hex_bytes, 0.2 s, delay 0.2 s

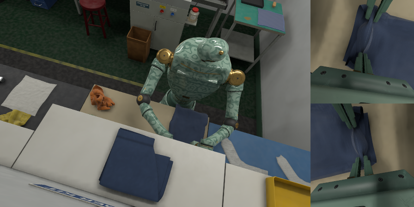R 222 1153 232, 31 93 -21, -19 -16 -97, 11. L 332 1162 217, -34 93 -11, 10 15 98, 2. Base. Camera 1198, 9 89 46, 99 -10 0

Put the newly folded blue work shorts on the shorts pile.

7F2809810800800800F2A7FE7F78057EB8007F7FD4800800800
